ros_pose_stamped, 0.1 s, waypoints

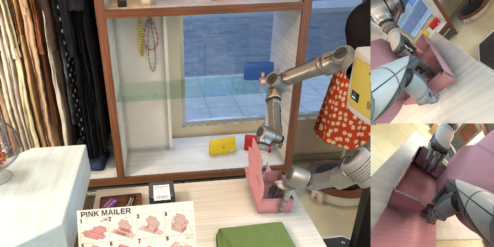R 519 -117 35, 15 -1 -99, 37 93 4, 0, tips 18 41 121, 20 54 122, 7 49 66, -11 47 60. L 493 91 41, 22 8 -97, 4 100 9, 52, tips 14 -22 134, 25 -88 135, 7 -93 135, -12 -97 131. Base. Camera 1058 1336 1118, -11 -89 -45, -99 13 -3
right_pose: {position: {x: 0.5188, y: -0.1165, z: 0.0348}, orientation: {x: 0.189, y: 0.979, z: 0.008, w: 0.074}}
right_gripper: {position: 0.0000}
right_thumb: {thumb_x: 0.0181, thumb_y: 0.0406, thumb_z: 0.1214}
right_index: {index_x: 0.0203, index_y: 0.0541, index_z: 0.1221}
right_middle: {middle_x: 0.0071, middle_y: 0.0493, middle_z: 0.0662}
right_ring: {ring_x: -0.0108, ring_y: 0.0471, ring_z: 0.0601}
left_pose: {position: {x: 0.4929, y: 0.0907, z: 0.0414}, orientation: {x: 0.024, y: 0.993, z: 0.042, w: 0.111}}
left_gripper: {position: 0.0521}
left_thumb: {thumb_x: 0.0140, thumb_y: -0.0222, thumb_z: 0.1337}
left_index: {index_x: 0.0252, index_y: -0.0880, index_z: 0.1347}
left_middle: {middle_x: 0.0065, middle_y: -0.0931, middle_z: 0.1351}
left_ring: {ring_x: -0.0118, ring_y: -0.0970, ring_z: 0.1313}
base: {forward: 0.0000, left: 0.0000, turn_left: 0.000}

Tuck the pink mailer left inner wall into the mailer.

right_pose: {position: {x: 0.5156, y: -0.1175, z: 0.0256}, orientation: {x: 0.189, y: 0.980, z: 0.006, w: 0.064}}
right_thumb: {thumb_x: 0.0212, thumb_y: 0.0678, thumb_z: 0.1081}
right_index: {index_x: 0.0253, index_y: 0.0306, index_z: 0.1040}
right_middle: {middle_x: 0.0071, middle_y: 0.0487, middle_z: 0.0678}
right_ring: {ring_x: -0.0108, ring_y: 0.0465, ring_z: 0.0605}
left_pose: {position: {x: 0.4964, y: 0.0913, z: 0.0398}, orientation: {x: 0.031, y: 0.990, z: 0.032, w: 0.130}}
left_gripper: {position: 0.0517}
left_thumb: {thumb_x: 0.0137, thumb_y: -0.0224, thumb_z: 0.1337}
left_index: {index_x: 0.0252, index_y: -0.0880, index_z: 0.1357}
left_middle: {middle_x: 0.0072, middle_y: -0.0929, middle_z: 0.1352}
left_ring: {ring_x: -0.0122, ring_y: -0.0971, ring_z: 0.1313}
base: {forward: 0.0000, left: -0.0001, turn_left: -0.001}
